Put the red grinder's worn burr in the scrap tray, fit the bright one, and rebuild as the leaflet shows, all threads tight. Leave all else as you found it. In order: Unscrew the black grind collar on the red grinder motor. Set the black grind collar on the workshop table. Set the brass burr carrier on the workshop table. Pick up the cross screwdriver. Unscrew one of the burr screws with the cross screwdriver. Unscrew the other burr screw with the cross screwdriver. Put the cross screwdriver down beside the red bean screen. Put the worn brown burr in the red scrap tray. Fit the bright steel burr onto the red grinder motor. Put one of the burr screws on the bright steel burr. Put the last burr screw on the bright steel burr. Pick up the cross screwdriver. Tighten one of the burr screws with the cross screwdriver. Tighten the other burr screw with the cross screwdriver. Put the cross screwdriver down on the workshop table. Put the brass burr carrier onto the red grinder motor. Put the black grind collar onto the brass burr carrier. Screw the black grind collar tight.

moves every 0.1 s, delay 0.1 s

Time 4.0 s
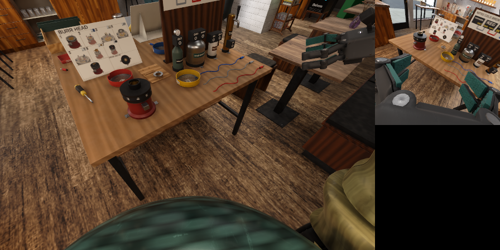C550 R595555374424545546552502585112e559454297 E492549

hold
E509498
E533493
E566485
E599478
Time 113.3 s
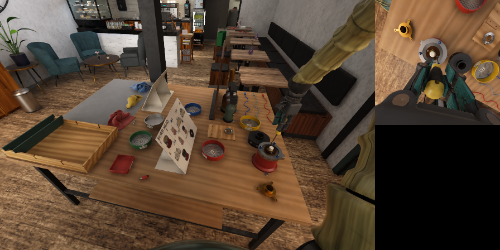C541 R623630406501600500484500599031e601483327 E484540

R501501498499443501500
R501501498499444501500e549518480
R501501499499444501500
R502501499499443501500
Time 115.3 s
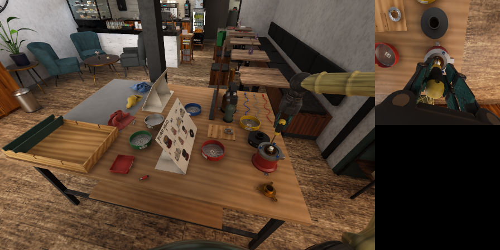C541 R624630408500600500592500462031e665531302 E484540

R499501499500482500500
hold
hold
R499500499
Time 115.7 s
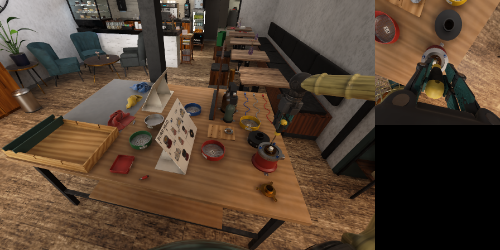C541 R624630408499600501600501497031e667536301 E484540

R499497500
R499494500499504500500
R500493499499523500500e495489501
R500494499500543499500e493483501
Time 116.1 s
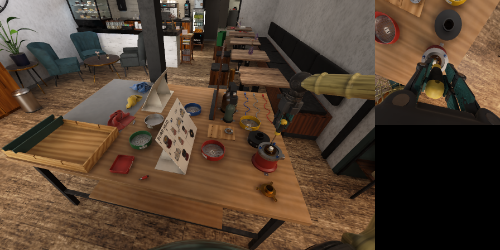C541 R623629408499600500600501495031e666535301 E484540

R499496499500552500500e491480502
R499496499500553500500e490478502
R499498497500553500500e489479502
R498498497500553500500
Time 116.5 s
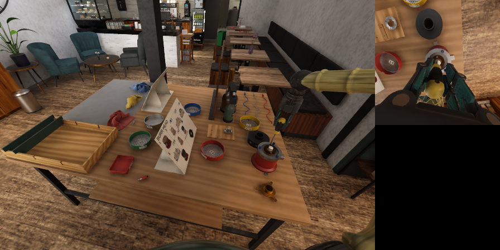C541 R623628407500600500572500431031e661526301 E484540

R498498497500553500500e487479504
R498498498500553500500
R498499497500554500500e484479506
R499500497500555500500
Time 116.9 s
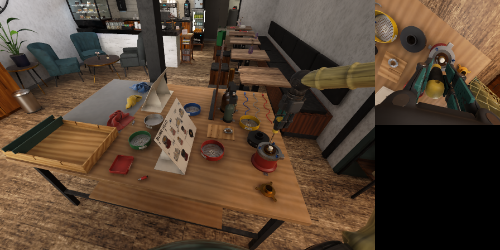C541 R622628406500600500501500400031e653515303 E484540

R499500498500556500500e479477508
R498499498500556500500
R499500498500555500500e474477511
R499500499500556500500
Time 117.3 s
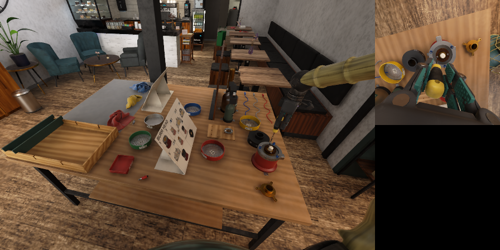C541 R623628406500600500433500425031e644503307 E484540

R499500500500556500500e469477514
R500500500500556500500
R499501500500555501500
R497499500501556500500e461480516
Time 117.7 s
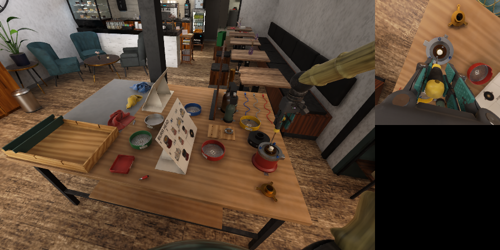C541 R624628406500600500400500500031e631493314 E484540

R496498500500555500500
R496498500500556500500
R498498501500556500500
R499499502500556500500e458491519
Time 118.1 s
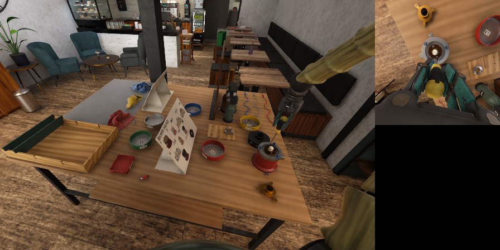C541 R623628406500600500442500582031e613485321 E484540

R499500502500555500500
R500500501500555500500
R500499501500555500500e460499518
R499499501500556500500
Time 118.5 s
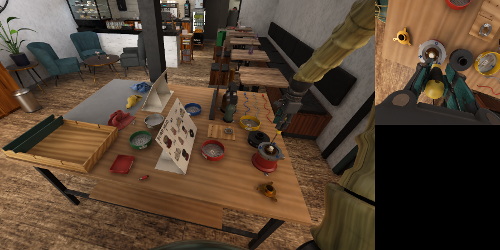C541 R623628407500600500512500599031e594482329 E484540

R500499501500555500500e460503519
R501499501500555499500
R502500501500555499500e461508519
R501500500500556500500
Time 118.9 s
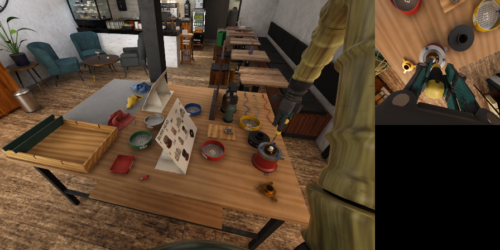C541 R623628408500600500588500548031e577484337 E484540

R501500500500541500500
R500502500500518500500
R500504499
R501505499
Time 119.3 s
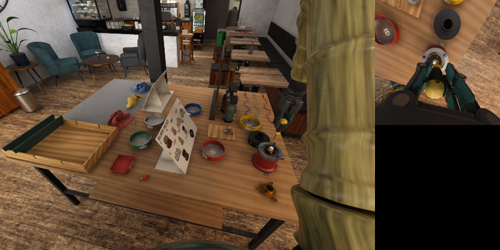C541 R624628408500600500600500492031e566487343 E484540

R500504499
R499503499
hold
R499503500
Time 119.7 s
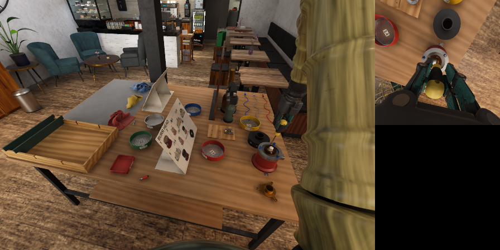C541 R624629408500600500600500492031e566488344 E484540

hold
R499503500500485500500
R498502499500463500500
R499502499500448500500e540490482
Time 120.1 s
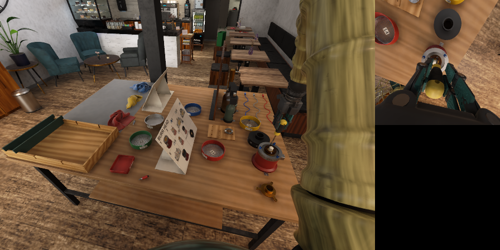C541 R624629408501600500600499500031e567487343 E484540

R499502498500444501500
R499501498500443501500
R498501498500443501500e547496480
R498501498500443501500
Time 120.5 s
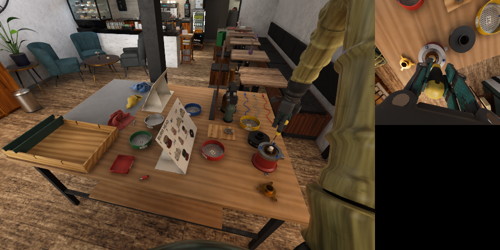C541 R623629408501600500570499572031e582483336 E484540

R498501498500443501500
R499501498499443501500e548505479
R499501497499443501500
R500501497499443502500
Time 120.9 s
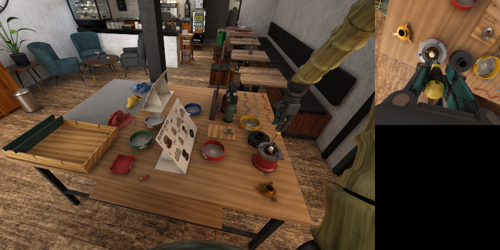C541 R623630407502600500493500600031e600483328 E484540

R501501497499444501500
R501501497499444501500e549516479
R501501498499443501500
R502501498499443501500
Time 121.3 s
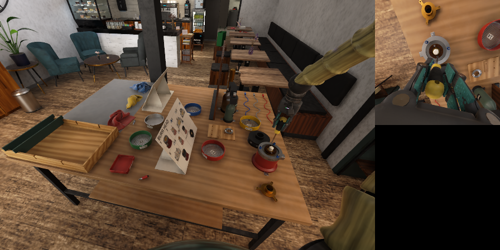C541 R623629406501600500427501569031e618487319 E484540

R502501499500444501500e546525480
R502501499500443501500
R502501500499443501500e542531483
R502501501499444501500
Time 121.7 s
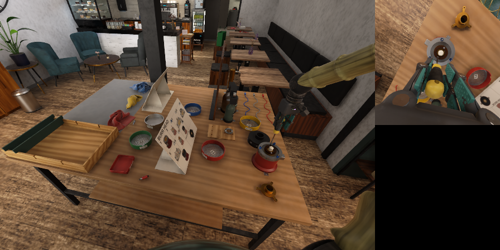C541 R624630406501600500400501491031e636496312 E484540

R501501501499444501500e535533486
R501501501500444501500
R500501501500444501500e529532489
R499501501500444500500
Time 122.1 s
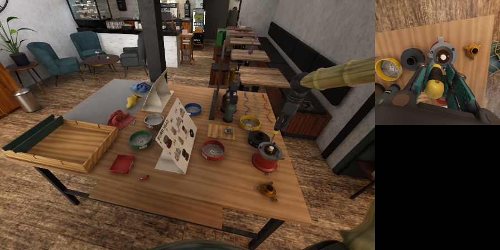C541 R625629406501600500450500414031e650509306 E484540

R499501502499445500500e522530493
R499501501499446500500
R498501501500447500500e517528494
R498501500500447500500
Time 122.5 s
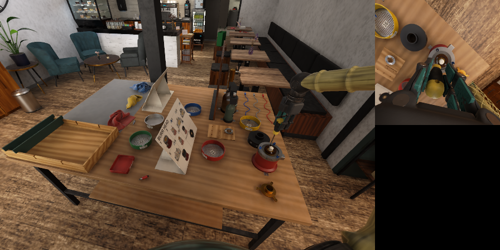C541 R625630407501600500529500404031e659521303 E484540

R498501500499446500500e513525497
R497501500499446500500
R497501500499447500500e510522498
R498501500499454500500
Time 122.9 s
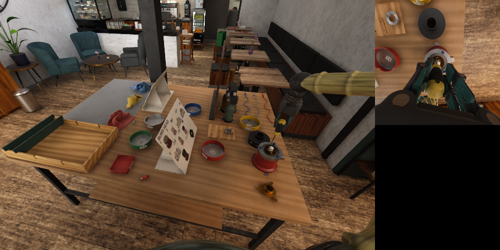C541 R624630408501600500589500455031e664530302 E484540

R499501499499473500500
R499501499
hold
hold
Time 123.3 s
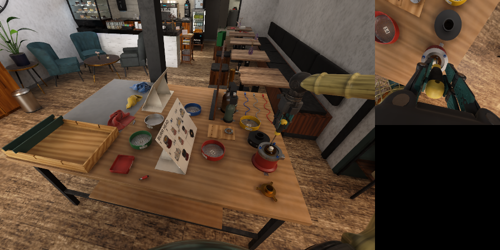C541 R624630408500600500600500497031e666535301 E484540

R500497499
R500494499500504500500
R500493499500522500500e497493500
R500494499500542500500e494486501
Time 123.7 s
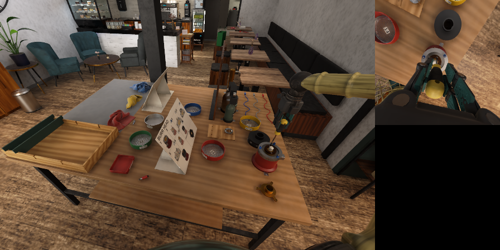C541 R624629408500600500600500495031e666534301 E484540

R500496499500552500500e492481501
R499497498500553500500e490479502
R499498497500553500500
R499497497500553500500e489479502
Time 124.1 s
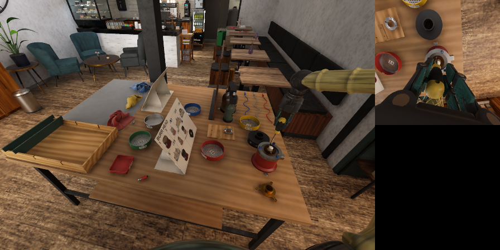C541 R623628407500600500572500431031e661527301 E484540

R498498497500553500500
R497499496500553500500e487479504
R497498497500554500500e485479505
R498499497500555500500
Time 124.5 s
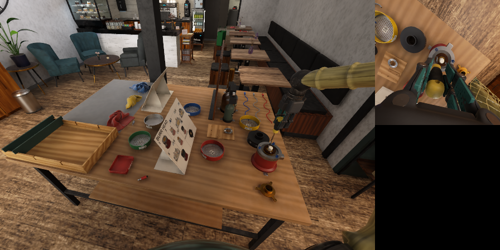C541 R623628406500600500501500400031e654516303 E484540

R498499497500555500500e479477508
R498500498500556500500
R498500498500556500500e475477511
R499500499500556500500
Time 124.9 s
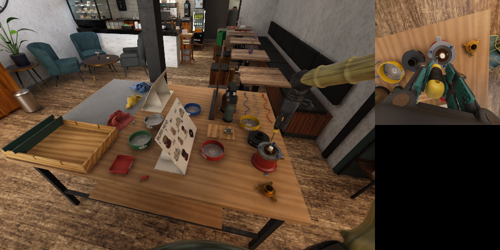C541 R623627405500600500426500432031e644503306 E484540

R499500500501556501500
R500501500501556501500e465477515
R499500500500556500500
R497499501500556500500e461481517
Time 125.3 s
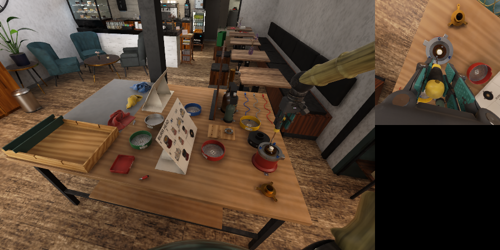C541 R624628405500600500401500511031e631493313 E484540

R496498501500555500500
R497498500500555500500
R498498501500555500500
R498500502500556500500e460491519
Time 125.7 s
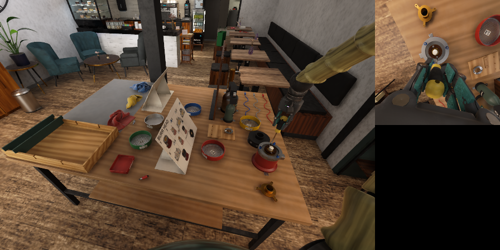C541 R623627406500600500442500581031e613485321 E484540

R500500503500556500500
R501500502500556500500
R500499501500555500500
R499499501500555500500e461501518
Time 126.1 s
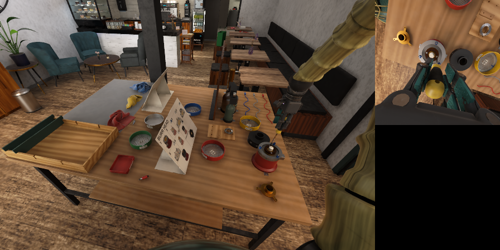C541 R623628407500600500512500599031e595482329 E484540

R500499501500555500500
R502500501500555500500
R503499501500556499500e461508518
R502499500500556499500
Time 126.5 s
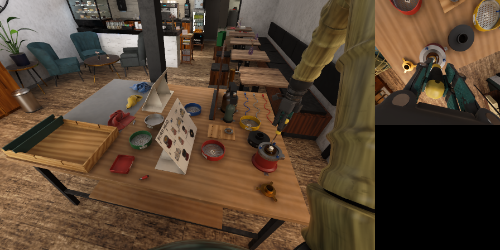C541 R623627408500600500582500557031e578483337 E484540

R501500499500541500500
R500502500500518500500
R500504500
R500506499
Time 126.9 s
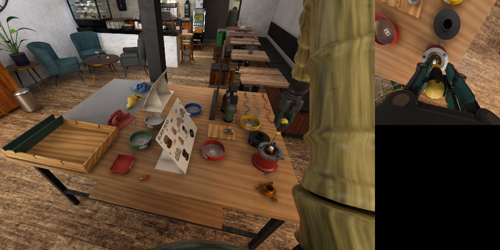C541 R625628408500600500600500492031e567487342 E484540

R499504499
R499502499
R499502499500500500500
hold
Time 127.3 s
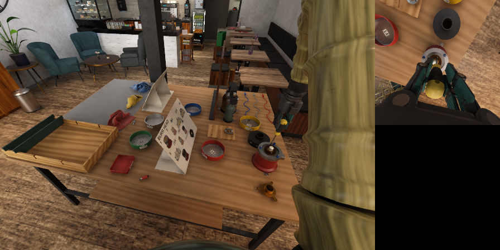C541 R624629408500600500600500492031e567487343 E484540

hold
R499502500500485500500
R498502500500462500500
R498502499500448500500
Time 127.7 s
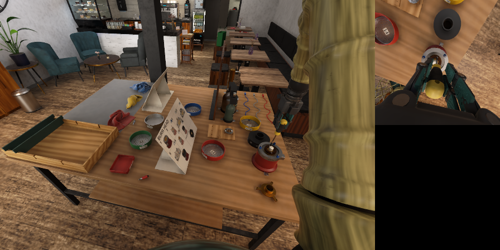C541 R624629408501600500600499500031e568487342 E484540

R499502499500444501500e546491480
R499502499500443501500
R498502498500443501500
R497502498500443501500
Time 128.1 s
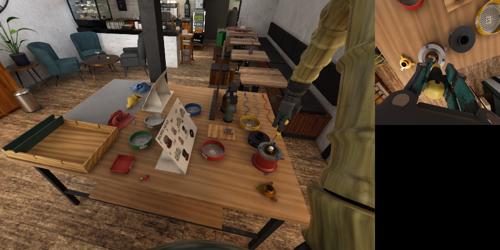C541 R623629408501600499570499572031e583483336 E484540

R497501498500443501500e549502479
R498501497500443502500
R500501497499443502500
R500501497499444501500
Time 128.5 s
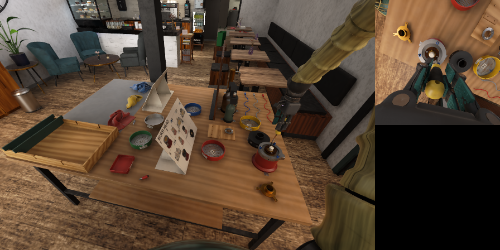C541 R623629407502600500503500600031e601483327 E484540

R500501497499444501500e549514479
R500501497500443501500
R502501497500443501500
R502501498499443501500e548523480
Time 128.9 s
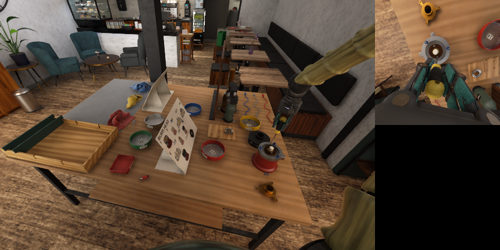C541 R623629406502600500428501569031e619487319 E484540

R501501499499443501500
R502501499499443501500
R502501500500443501500e541530483
R502501500500444501500
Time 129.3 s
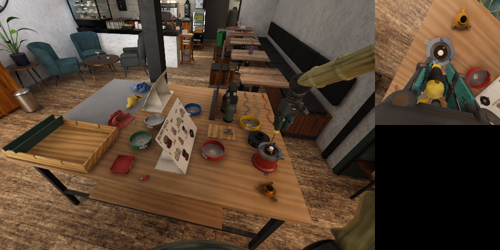C541 R624629406501600500402501480031e636497312 E484540

R501501501500444501500e535533486
R501501501499444501500
R501501501499443500500e528533490
R500501502500444500500
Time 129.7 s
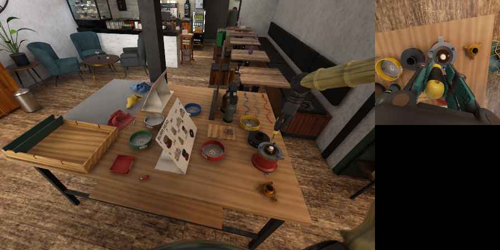C541 R625629406500600500449500414031e650509306 E484540

R499501502500445500500e522531493
R499501501500446500500
R498501501500446501500e517528495
R498501501499446500500e515527496
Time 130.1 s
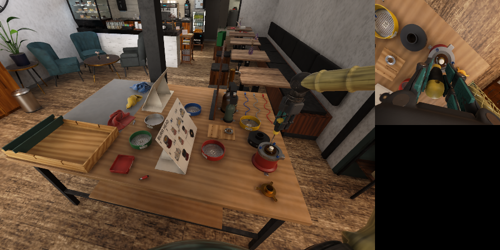C541 R625629407501600500529500404031e659521303 E484540

R498501501500446500500
R498501501500447500500e511523498
R497501501500446500500
R498502500499453500500e508519499
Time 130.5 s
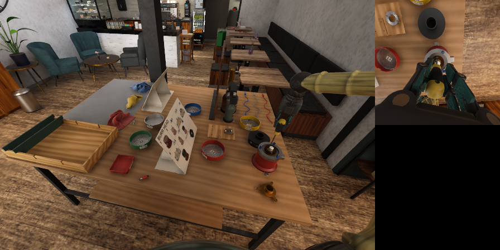C541 R624629408500600500589500454031e664531302 E484540

R499502500500473500500
R499501499500491500500
hold
hold
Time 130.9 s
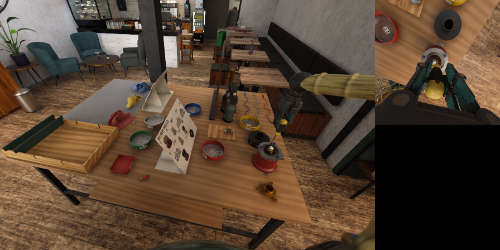C541 R624630408500600500600500497031e667536301 E484540

R500498500
R500494500500504500500
R500492499500522500500
R500493498500542500500e494484500
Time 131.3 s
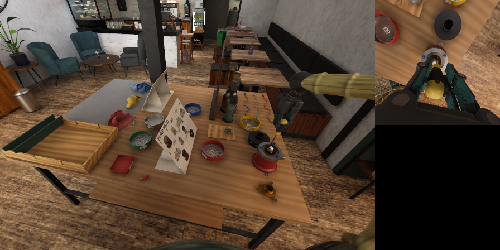C541 R624629408500600500600500494031e666535301 E484540

R500496498500551500500e493483500
R499498498500553500500e491481502
R499498497500553500500
R498498497500554500500e489479502
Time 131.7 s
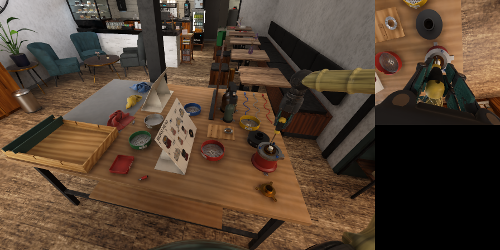C541 R623628407500600500573500431031e661527301 E484540

R498498497500553500500
R498498497500553500500e486479504
R497498497500554500500
R497500497500555500500e482477507
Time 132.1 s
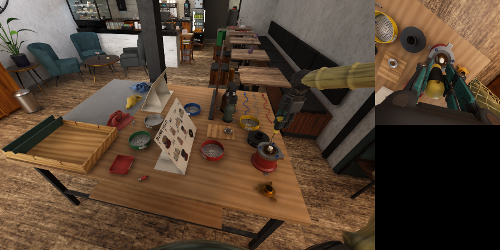C541 R623628406500600500511500401031e654516302 E484540

R498499498500555500500
R498500498500556500500e478477509
R498499498500556500500
R498500498500556500500e472477512
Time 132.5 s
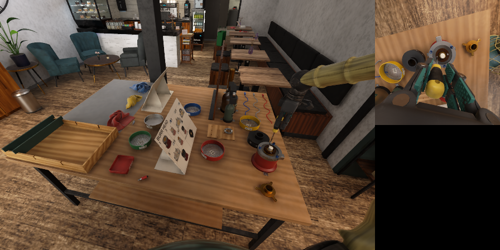C541 R623627405500600500426500433031e645504306 E484540

R499500500500556500500
R500501500500556501500
R500500501501556501500e463478515
R498499501500556500500
